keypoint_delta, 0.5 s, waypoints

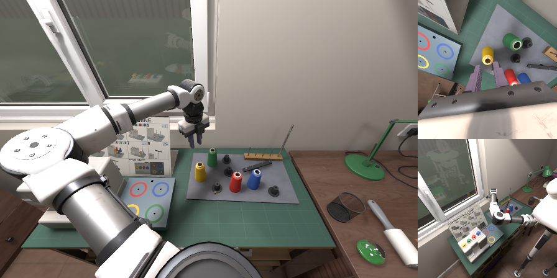R -55 433 456, 0 100 -1, 77 1 64, 26. Base. Head 0 42. Camera 659, 0 67 74, 100 0 0

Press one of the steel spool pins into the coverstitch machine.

R678560571503499497497499504 B500500500
